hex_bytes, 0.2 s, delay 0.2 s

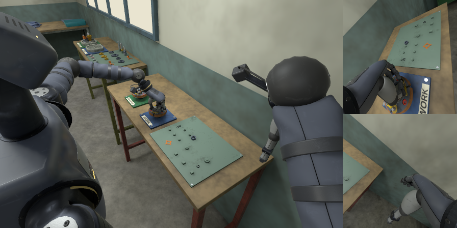R 247 316 302, 0 100 0, 83 0 56, 96, tips 15 -12 123, 21 106 124, 4 106 125, -13 107 122, -28 104 102. L -76 610 844, 0 100 0, -96 0 28, 2, tips 18 -34 107, 18 -57 108, 7 -45 63, -10 -43 56, -22 -42 51. Base. Camera 672, 0 60 80, 100 0 0

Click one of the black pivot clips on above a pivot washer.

80080080080080080000080080080080080080080080080080080080080080080080080B82A800800800FFF800800800800800800800800800800800800800800800800800800
